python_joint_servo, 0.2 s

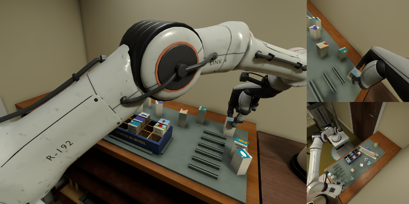R joints 36 49 53 15 80 -92, 733 -307 84, -5 11 -99, 91 41 0, 14, tips 21 40 176, 22 89 177, 9 62 104, -14 57 93, -30 55 84. Torso joints 412. Base. Camera 80 -277 436, 79 40 -46, 47 -88 5
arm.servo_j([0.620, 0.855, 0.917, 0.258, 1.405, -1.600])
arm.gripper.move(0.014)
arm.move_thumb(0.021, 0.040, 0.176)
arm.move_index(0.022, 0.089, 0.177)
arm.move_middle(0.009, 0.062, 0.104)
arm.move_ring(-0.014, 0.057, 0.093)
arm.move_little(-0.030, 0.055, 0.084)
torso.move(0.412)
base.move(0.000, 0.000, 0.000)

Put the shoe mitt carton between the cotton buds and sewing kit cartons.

arm.servo_j([0.620, 0.852, 0.914, 0.255, 1.410, -1.599])
arm.gripper.move(0.000)
arm.move_thumb(0.022, 0.049, 0.174)
arm.move_index(0.022, 0.082, 0.176)
arm.move_middle(0.009, 0.062, 0.100)
arm.move_ring(-0.014, 0.057, 0.089)
arm.move_little(-0.029, 0.056, 0.080)
